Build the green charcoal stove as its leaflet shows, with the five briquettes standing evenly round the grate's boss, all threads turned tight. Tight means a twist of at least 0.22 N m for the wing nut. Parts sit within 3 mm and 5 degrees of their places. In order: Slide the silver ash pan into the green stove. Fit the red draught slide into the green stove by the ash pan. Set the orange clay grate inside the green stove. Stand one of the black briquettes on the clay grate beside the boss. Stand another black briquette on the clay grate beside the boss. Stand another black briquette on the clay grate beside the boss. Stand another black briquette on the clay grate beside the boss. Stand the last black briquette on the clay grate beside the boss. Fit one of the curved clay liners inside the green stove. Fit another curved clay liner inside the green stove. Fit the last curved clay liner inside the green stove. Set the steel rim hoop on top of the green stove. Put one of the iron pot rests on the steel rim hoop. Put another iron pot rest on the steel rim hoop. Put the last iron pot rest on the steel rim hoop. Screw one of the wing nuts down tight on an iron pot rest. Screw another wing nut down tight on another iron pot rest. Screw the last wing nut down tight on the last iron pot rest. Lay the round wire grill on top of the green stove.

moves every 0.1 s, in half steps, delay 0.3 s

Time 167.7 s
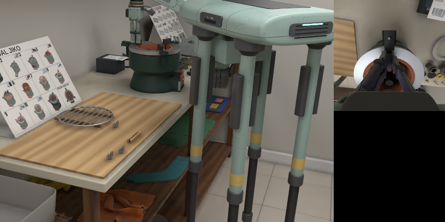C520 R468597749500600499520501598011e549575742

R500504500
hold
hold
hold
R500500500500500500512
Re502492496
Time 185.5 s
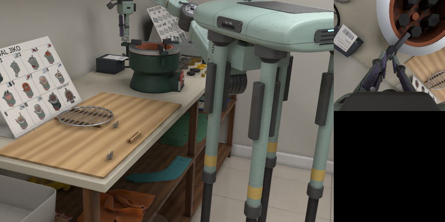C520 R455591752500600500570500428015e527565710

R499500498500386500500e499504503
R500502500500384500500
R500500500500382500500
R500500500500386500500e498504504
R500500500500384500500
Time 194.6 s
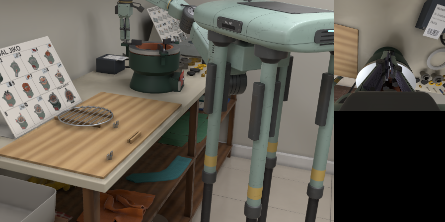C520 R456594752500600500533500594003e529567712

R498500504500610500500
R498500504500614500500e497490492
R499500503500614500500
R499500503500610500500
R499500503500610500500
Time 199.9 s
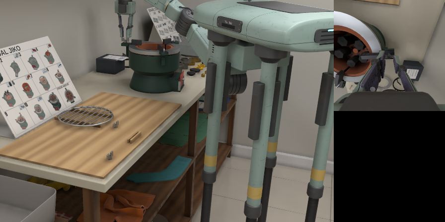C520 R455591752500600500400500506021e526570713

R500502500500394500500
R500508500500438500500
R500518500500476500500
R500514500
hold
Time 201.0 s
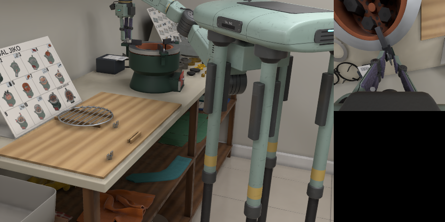C520 R455594752500600500445500417021e527572714

R500500500500610500500
R499500498500612500500e502494496
R500500500500612500500
R500498500500612500500
R500498500500614500500e501492497
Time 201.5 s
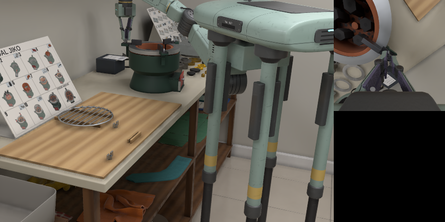C520 R455594752500600500402500479004e528570714

R500498500500610500500
R498498501500612500500e501490494
R498498501500612500500
R498498501500610500500
R498498501500614500500e498490494
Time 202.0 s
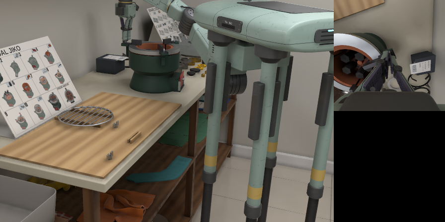C520 R455594752500600500434500575003e529569713

R498498501500612500500
R498498501502614499500
R498498501502614499500e497490492
R498498501500612500500
R498498501500612500500
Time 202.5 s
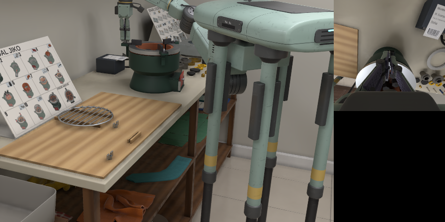C520 R455594752500600500543500590003e529567712

R499498503500612500500e498490494
R499498503500610500500
R499498503500610500500e497488492
R499498503500610500500
R499498503500612500500
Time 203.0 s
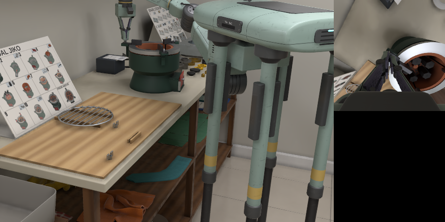C520 R455594751500600500599500517003e530565711

R499498503500612500500
R499498503500610500500
R499498503500612500500
R499498503500614500500
R501498502500612500500
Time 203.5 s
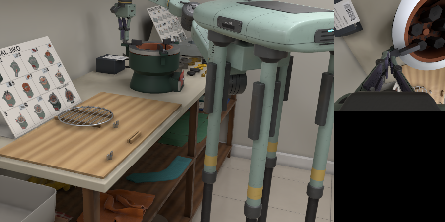C520 R455594752500600500564500423003e529564710

R501498502502606499500
R501498502502566499500
hold
hold
R501498502500500500500
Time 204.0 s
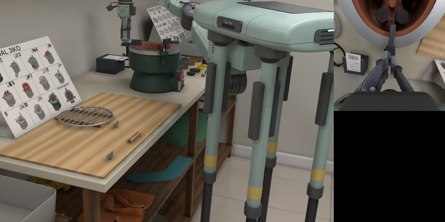C520 R455594752500600500477500403003e529563710

R501498502500500500515
hold
hold
hold
hold
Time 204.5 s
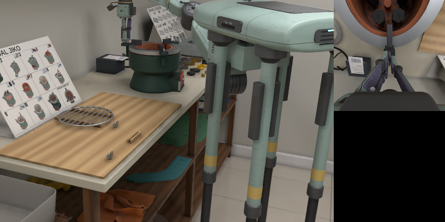C520 R455594752500600500476500403016e529563710

hold
R500498500
R500490500
R499482498500492500500
R499486498500454500500
R500496500500410500500
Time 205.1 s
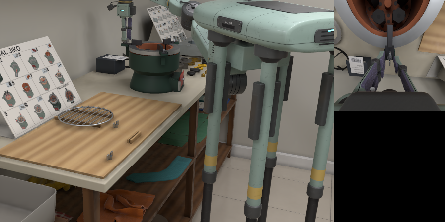C520 R455593752500600500476500403021e529563709

R501502502500392500500
R501500502500390500500
R500500500500390500500e499504503
R499500498500390500500
R500500500500388500500
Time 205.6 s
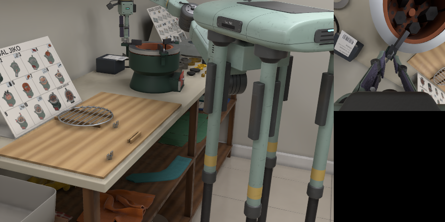C520 R455591752500600500559500419021e527565710

R500500500500390500500e498506501
R500500500500390500500
R500500500500386500500
R500502500500386500500e501504502
R500500500500388500500
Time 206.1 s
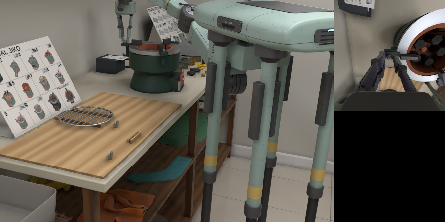C520 R455591752500600500600500501021e527567711

R500498500500388500500
R500500500500388500500e499504503
R500502500500386500500
R500500500500390500500
R500500500500390500500e501504502
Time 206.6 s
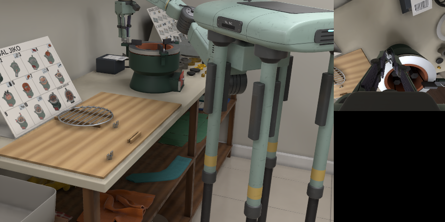C520 R455591752500600500547500588021e527568712

R500500500500388500500
R500500500501390502500
R500500500500386500500e500502500
R501500502500386500500
R499500498500390500500
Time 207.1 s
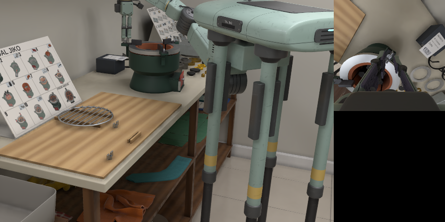C520 R455591752500600500438500578021e527570713

R500500500500390500500e500502500
R498500501500390500500
R500498500500388500500e501500497
R500500500500388500500
R500500500500386500500e502498499
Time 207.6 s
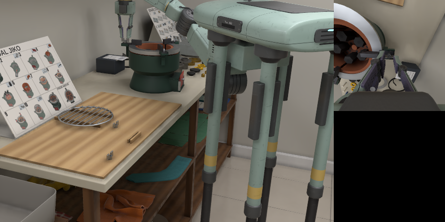C520 R455591752500600500400500495021e526570713

R500502500500394500500
R500510500500436500500
R500518500
R500514500
hold
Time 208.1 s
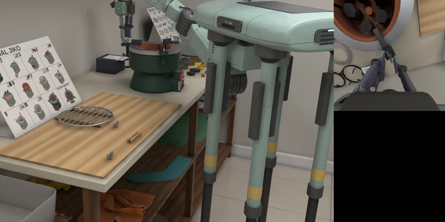C520 R455592752500600500443500418021e526571713

hold
hold
R500500500500546500479e503492498
R500500500500592500500
R500500500500608500500
R497500499501606502500e503494498
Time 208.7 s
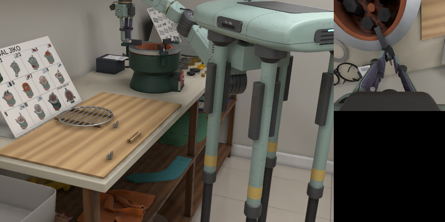C520 R455594752500600500440500420021e528571714

R498500501500608500500
R500498500500608500500
R500498500500612500500e502490496
R500498500500608500500
R498498501500610500500
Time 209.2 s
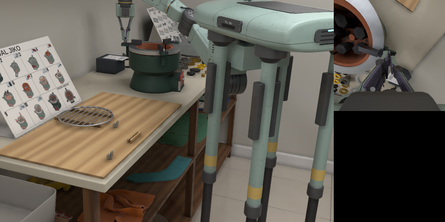C520 R455594752500600500400500509004e528571714

R498498501500608500500e501492494
R498498501501610502500
R498498501502610499500
R498498501500612500500e498490494
R498498501500608500500
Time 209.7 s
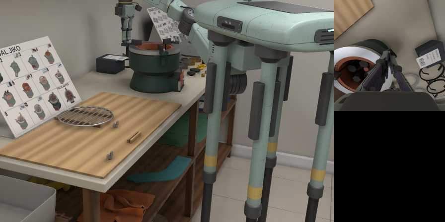C520 R455594752500600499456501590003e529568713

R498498501502610499500
R498498501502612499500e500490493
R498498501500608500500
R498498501500608500500
R499498503500608500500e497490492
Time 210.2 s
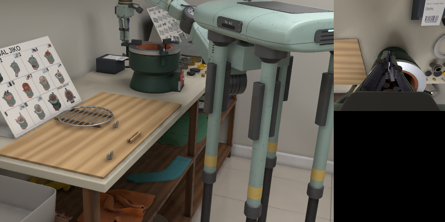C520 R455594752500600500557500582003e529566712

R499498503500610500500
R499498503500610500500
R499498503500610500500e499488491
R499498503500610500500
R499498503500608500500
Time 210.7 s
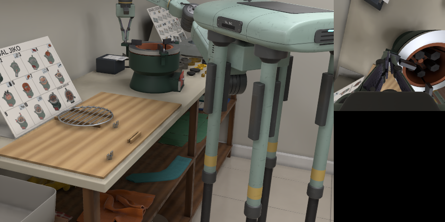C520 R455594752500600500600500493003e529565711

R499498503500610500500
R499498503500604500500
R499498503501564502500
hold
R501498502500506500500
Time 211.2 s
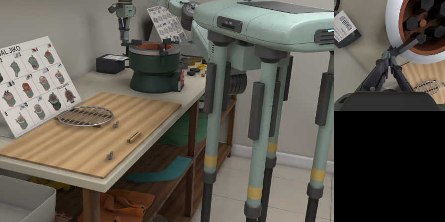C520 R455594752500600499546499411003e529563710

hold
hold
R501498502502502499510
R501498502502502499509
hold
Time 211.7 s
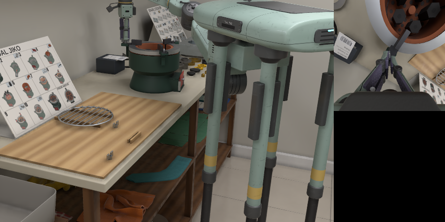C520 R455594752500600499529499404003e529563710

hold
R499498498500498500500
R500480490500494500500
R500464476500486500500e499498498
R500470440500468500500e523498509
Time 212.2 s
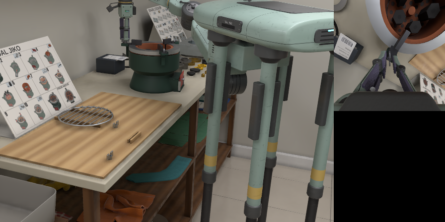C520 R455594752500600500528500404015e529563709

R502486407500448500500e546494514
R505498387500436500500e551498518
R507508379497432499500e537514523
R504520376497430499500
R503526377497430499500
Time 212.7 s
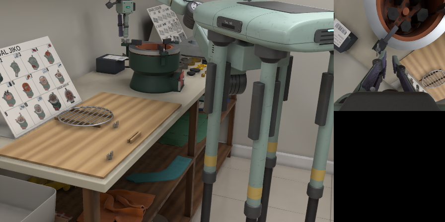C520 R456588736500600501556501417015e537561712

R502528372497428499500
R505528373499428498500e492514506
R504528378499430498500e482512502
R503528377496430498500e471516500
R503530374496430498500e459518497
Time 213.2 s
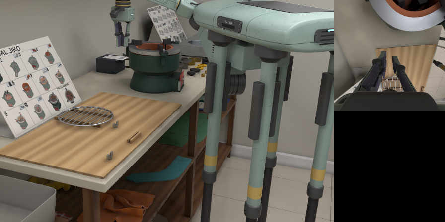C520 R457594702499600501595501469015e540566715

R503530374497430499500e451518492
R503528374497430499500
R503528374499430498500
R503530374499428498500
R504528378497430499500e429516467
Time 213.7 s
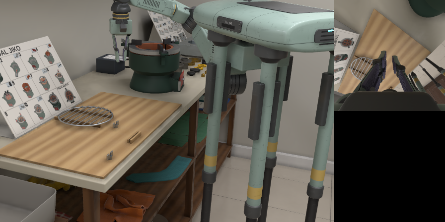C520 R458602669499600501594500534015e529570714

R504528376497430499500e425514457
R504528378500432500500e422516449
R503530377498430501500e419518439
R503528377497432499500e422518432
R504526378499432498500e424518424
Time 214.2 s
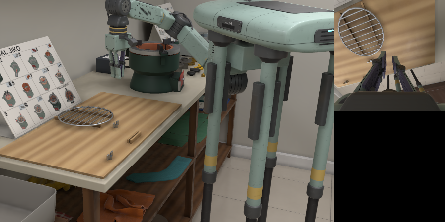C520 R459609634500600501552500585015e507574703

R503528374500430500500e426518413
R503528377498432501500e442506411
R504528376498430501500e447506405
R503528377498430501500e450516399
R502528375497430499500e454524394
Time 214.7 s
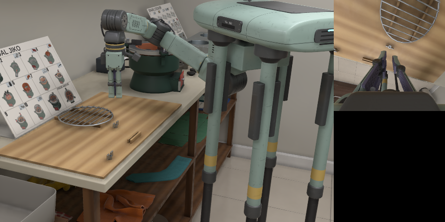C520 R460617600500600501488499599015e488578680

R503528377497432499500e463524392
R504526378498432501500e471524391
R502526390498436501500e480524397
R501522402498444501500e490520407
R500516430498460501500
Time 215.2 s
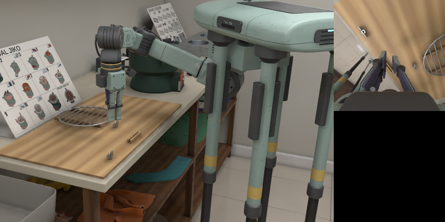C520 R462625566501600501429500571015e476583650

R499510452498474501500
R498504479497488502500
hold
R498500501
R498500501500502500500
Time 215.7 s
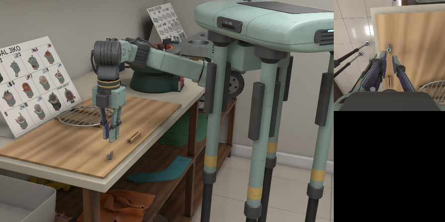C520 R462629546501600501407500537015e475587633

R500504500500502500509
R500518500500500500500
R498534501500498500500
R500540500
R500540500500498500500
